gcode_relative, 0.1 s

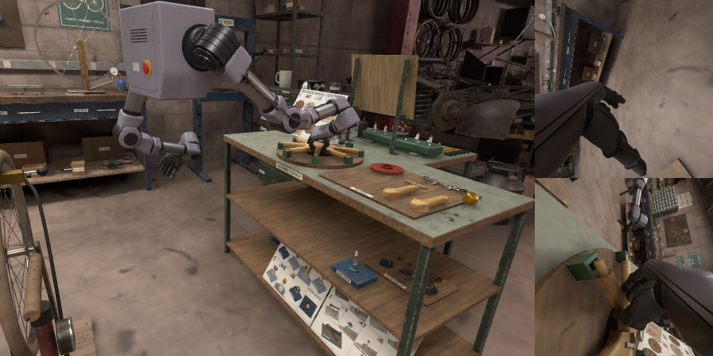R 650 -103 863, 46 40 -79, -59 80 6, 20, tips 15 30 124, 22 64 125, 5 65 125, -12 42 56, -28 39 52. L 188 445 667, -52 1 -85, -22 -97 12, 96, tips 15 12 123, 26 -105 124, 5 -106 125, -16 -106 122, -40 -102 103. Base. Camera -502 -1049 1232, 63 70 -33, 75 -66 4

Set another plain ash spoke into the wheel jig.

T1 G91 G1 X-0.2 Y-0.2 Z-2.4 A0.0 B0.0 C0.0 S5.0
